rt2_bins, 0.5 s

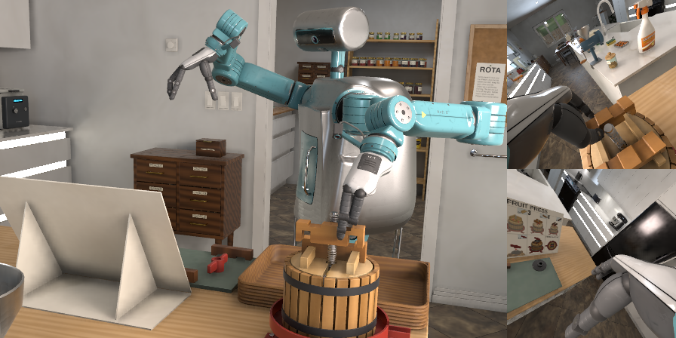R 457 -4 423, 0 0 -100, 100 0 0, 96, tips 15 -12 123, 21 106 124, 4 106 125. L 225 684 237, 20 -11 -97, -42 -91 1, 9, tips 15 -30 124, 16 -64 125, 7 -45 63. Base. Camera 518 1595 506, -14 -97 -18, -99 14 3

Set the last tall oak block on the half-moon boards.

0 128 128 128 128 128 128 0 128 128 128 128 128 128 128 128 128 128 127 116 128 128 129 255 128 128 128 128 128 128 128 128 128 128 128 128
